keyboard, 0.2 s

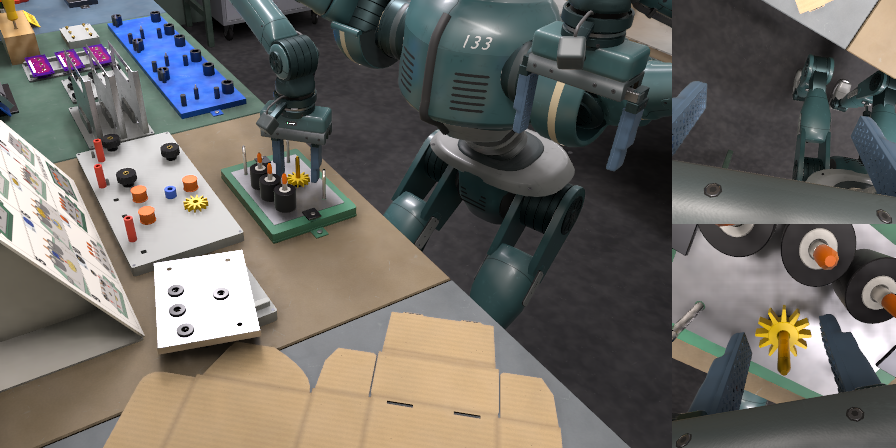R -64 611 975, 0 100 0, -96 0 26, 53. L 269 374 669, 0 100 0, -70 0 71, 110. Base. Camera 657, 0 60 80, 100 0 0

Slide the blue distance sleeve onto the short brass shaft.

R> r31 s1
